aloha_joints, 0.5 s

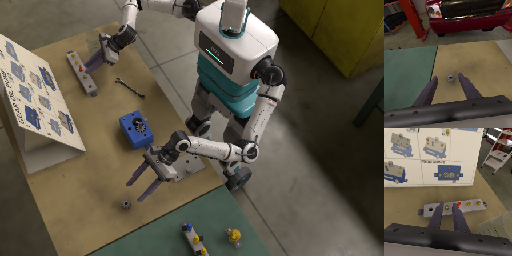R joints 48 66 -42 125 -144 93 70, 528 -391 1046, 65 -33 -69, -45 -89 0, 27. L joints 58 25 -35 84 -152 77 25, 726 219 1073, 76 -5 -64, -7 -100 -1, 65. Torso joints 403. Base. Camera 1066 788 2564, -39 -37 -85, -75 65 6
[1.021, 0.439, -0.602, 1.471, -2.644, 1.344, 0.433, 0.51, 0.839, 1.146, -0.731, 2.178, -2.506, 1.616, 1.219, 0.21, 0.403, 0.000, 0.000, 0.000]

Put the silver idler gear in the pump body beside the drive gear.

[1.059, 0.425, -0.700, 1.348, -2.622, 1.244, 0.473, 0.51, 0.825, 1.144, -0.742, 2.161, -2.524, 1.591, 1.220, 0.21, 0.403, 0.000, 0.000, 0.000]
